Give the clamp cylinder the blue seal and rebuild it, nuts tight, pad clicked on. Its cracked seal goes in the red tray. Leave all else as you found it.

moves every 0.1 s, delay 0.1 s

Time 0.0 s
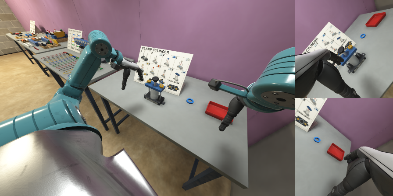C542 R567567300500600500572500569096t515488623i521606624m504606625e599526229 L480571356500600500428500431096t515512623i521394624m504394625e414573323 E547542

hold
R500498500 L500498500
R500492500e498489498 L500493500e499493499
R499485499e496480496 L499486499e498486498
R499479499e495473494 L499479499e497479498
R499476499e495472494 L500475499e497474499
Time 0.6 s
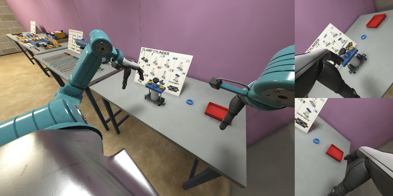C542 R568567301500600500572500569096t515488623i521606624m504606625e599526229 L481571357500600500427500431096t515512623i521394624m504394625e414574324 E547542

R500472500e494469494 L500471500e497469501
R500473500e494471495 L500473500e496471500
R500476500e495474495 L500476500e497474499
R500477500e496475496 L500477500e497475498
R501478500e496475496 L500478501e497475498
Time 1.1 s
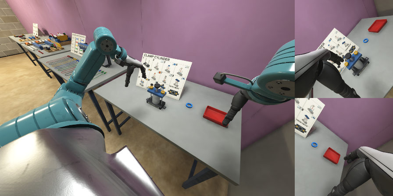C542 R571565304500600500572500569096t515488623i521606624m504606625e600523229 L484569360500600500428500431096t515512623i521394624m504394625e416571327 E547542

R500478500e496475496 L500477500e497475498
R500477500e496475496 L500477500e497475498
R500477500e496475497 L501477500e497475498
R500478500e496475497 L501478501e497475498
R500478501e496475497 L500478501e497475498
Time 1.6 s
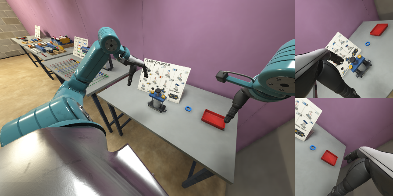C542 R574566306500600500572500569096t515488623i521606624m504606625e600523230 L487570362500600500428500431096t515512623i521394624m504394625e417570329 E547542

R501479501e496476497 L500479500e498477498
R500483500e497479498 L500483500e498480497
R500490500e498484498 L501489500e498486497
hold
R501500501
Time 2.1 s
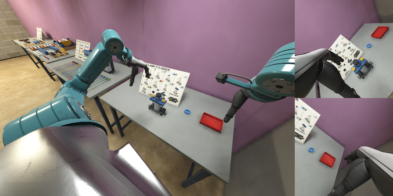C542 R576568308500600500572500569096t515488623i521606624m504606625e600522230 L489572364500600500428500431096t515512623i521394624m504394625e418569330 E547542

hold
R500498500
hold
hold
B502502502
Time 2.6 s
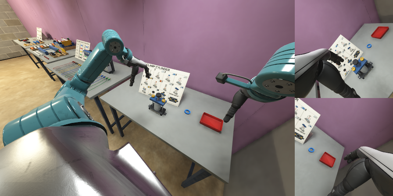C542 R576568308500600500572500569096t515488623i521606624m504606625e600521230 L489572364500600500428500431096t515512623i521394624m504394625e418569330 E547542

B510509506
B520518513
B530526519
B537533524
B542538528
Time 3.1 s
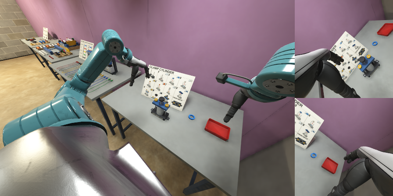C542 R576568308500600500572500569096t515488623i521606624m504606625e600521227 L489572364500600500428500431096t515512623i521394624m504394625e419569328 E547542

B544540530
B543539529
B540536526
B535531523
B527524518
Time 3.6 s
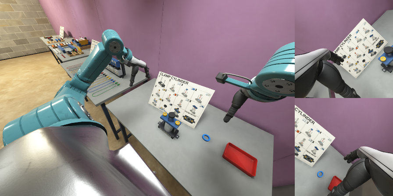C543 R576568308500600500572500569096t515488623i521606624m504606625e600521226 L489572364500600500428500431096t515512623i521394624m504394625e418569327 E547542

B517516512
B507507505
hold
hold
hold
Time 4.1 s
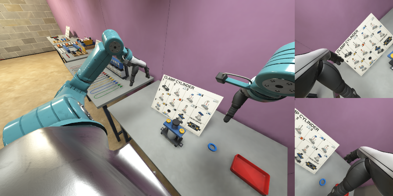C542 R576568308500600500572500569096t515488623i521606624m504606625e600521231 L489572364500600500428500431096t515512623i521394624m504394625e418569330 E547542

hold
hold
hold
hold
E493503
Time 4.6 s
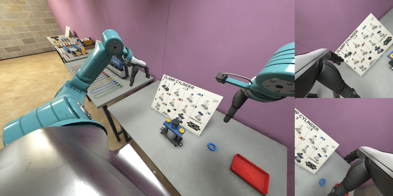C542 R576568308500600500572500569096t515488623i521606624m504606625e600521230 L489572364500600500428500431096t515512623i521394624m504394625e418569330 E547542

E471511
E439523
E410533
E397538
E405535
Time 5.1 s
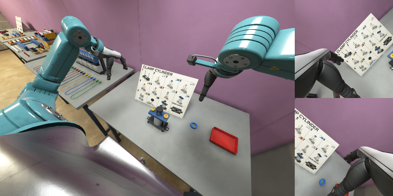C548 R552566327500600500551500586096t515488623i521606624m504606625e596519258 L453570357500600500449500414096t515512623i521394624m504394625e394566305 E531548

E432525
hold
hold
hold
hold
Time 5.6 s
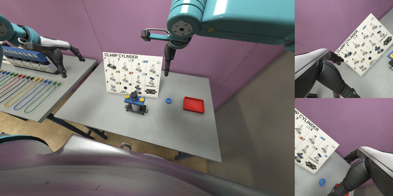C554 R521563339500600500524500597096t515488623i521606624m504606625e583517286 L417567340500600500476500403096t515512623i521394624m504394625e376564272 E514554

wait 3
R499501500500500501500
R497504498498501503500
R493508495496503508500
R489513491493505513500e504509501
R484517488489508518500e505512501
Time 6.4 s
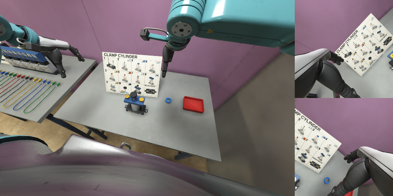C554 R518566337492600496526506596096t515488623i521606624m504606625e584518287 L417567339500600500476500403096t515512623i521394624m504394625e376564272 E514554

R479520484486511523500e507517501
R474520480482515528500e508521501
R471518476478519532500e510525500
R469515474473523534500e513531498
R468510474467526536500e512534497
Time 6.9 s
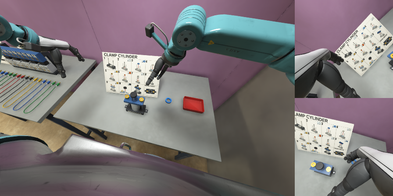C554 R504575326443579475537551578096t515488623i521606624m504606625e587528287 L417567339500600500476500403096t515512623i521394624m504394625e376564272 E514554

R469503476461530537500e512535495
R472496480455534536500e513537492
R477491486449536535500e514539489
R484487493443537534500e513541486
R492488501437537533500e513543483
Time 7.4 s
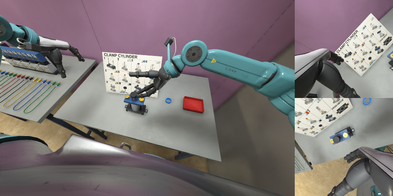C554 R487571316401507492508600494096t515488623i521606624m504606625e594546284 L417567339500600500476500403096t515512623i521394624m504394625e376564272 E514554

R500490508432536532500
R508495514428533530500
R516502519426530530500
R523511522424528530500
R528520522424525530500
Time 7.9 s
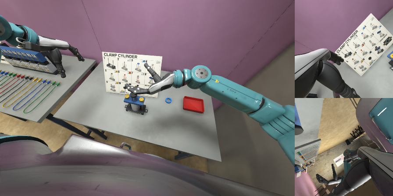C554 R491568325422494562438514423096t515488623i521606624m504606625e600567273 L417567339500600500476500403096t515512623i521394624m504394625e376564272 E514554

R531528519425522531500
R532536516427520532500
R532541511431519532500
R531544506436518531500
R529545501441517530500
